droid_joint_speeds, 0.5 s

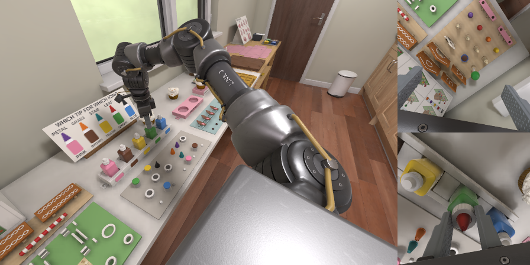R joints 110 31 -127 69 -72 25 -113, 624 -379 100, 0 0 -100, 86 -51 0, 30. L joints 156 37 -132 115 -75 46 -159, 421 320 332, 0 0 -100, -72 69 1, 110. Torso joints 675. Base. Camera 102 -67 552, 45 -59 -67, -79 -61 0

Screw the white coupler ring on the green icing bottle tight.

[-0.07, 0.02, 0.17, -0.06, -0.12, -0.09, 1.95, 0.79, 0.00, 0.00, 0.00, 0.00, 0.00, 0.00, 0.00, 0.00, 0.001, 0.000, 0.000, 0.000]
